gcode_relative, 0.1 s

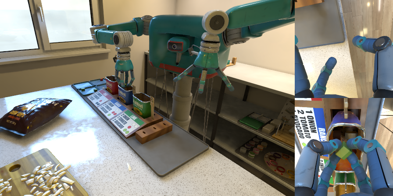R 415 -83 121, 1 1 -100, -54 84 0, 15, tips 0 -14 123, 15 0 123, 0 15 123, -16 0 122. L 391 300 209, 2 -4 -100, -92 -39 0, 40, tips 0 26 123, 95 0 110, 0 -26 123, -96 0 109. Base. Camera 976 567 449, -68 -60 -42, -67 74 2

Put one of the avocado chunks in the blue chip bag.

T1 G91 G1 X-0.4 Y-0.2 Z-0.3 A0.0 B0.0 C0.0 S20.9
T1 M100 (thumb) 0.0 -0.9 0.2
T1 M100 (index) 0.9 0.0 0.2
T2 G91 G1 X0.0 Y0.0 Z0.0 A0.0 B0.0 C0.0 S39.6
